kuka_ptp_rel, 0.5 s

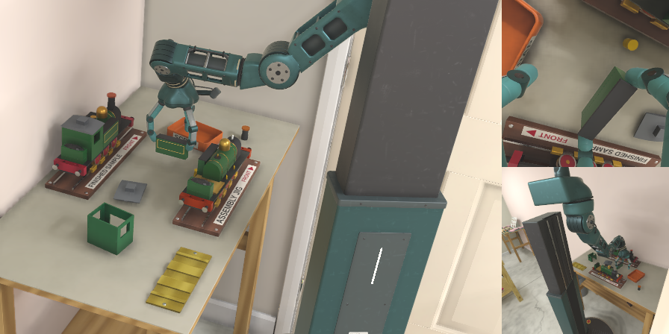R joints -74 33 58 -36 -102 -82, 260 414 76, -7 -4 -100, -86 50 5, 98, tips 0 -63 152, 48 27 152, -47 27 152. Torso joints 833. Base. Camera -1364 559 1013, 83 -18 -52, -13 -98 12

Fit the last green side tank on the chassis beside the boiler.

PTP_REL {A1 -5.75, A2 -9.80, A3 35.37, A4 6.72, A5 -8.33, A6 -36.07}
GRIP(83.5)
